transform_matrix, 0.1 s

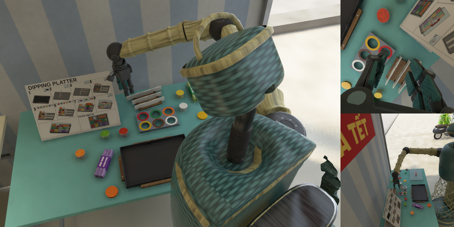R 850 -105 1016, -1 -6 -100, 100 -4 0, 48. Base. Camera -192 350 2039, 55 -38 -74, -60 -80 -3
matrix: 0.037 0.999 -0.007 0.850 0.998 -0.038 -0.058 -0.105 -0.058 -0.004 -0.998 1.016; gripper: 0.048
base: 0.000 0.000 0.000

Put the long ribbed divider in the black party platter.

matrix: 0.098 0.995 -0.005 0.890 0.994 -0.098 -0.040 -0.144 -0.041 -0.002 -0.999 0.985
